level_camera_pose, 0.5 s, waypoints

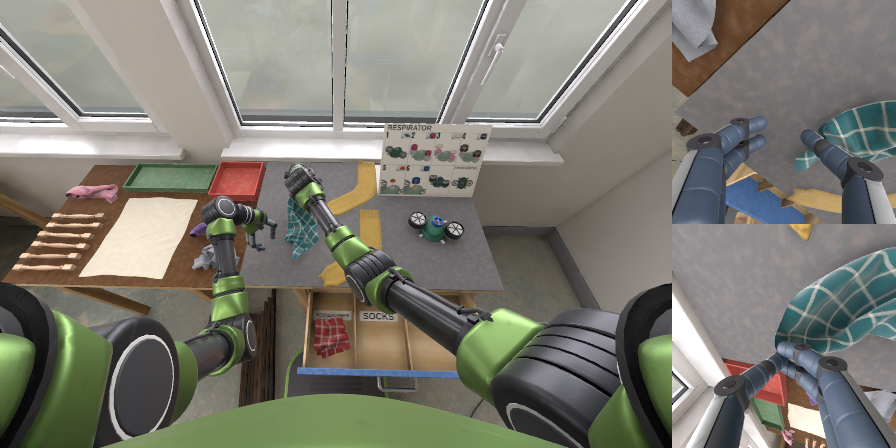R -162 715 617, -27 91 30, -1 31 -95, 0, tips 0 -4 146, 12 2 147, -12 2 147. L -255 776 422, 14 98 -12, 67 0 74, 36, tips 0 27 145, 12 -26 147, -12 -27 147. Base. Head 0 57. Camera 1601, 0 84 54, 100 0 0
R459679404473591530499531405000t500500500i500500500m500500500 L436694355514598488567500574036t500500500i500500500m500500500 B500500500 E500500

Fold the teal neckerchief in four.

R457668398473591530499531405000t500527483i500478488m500478487 L433692355521597489559497580036
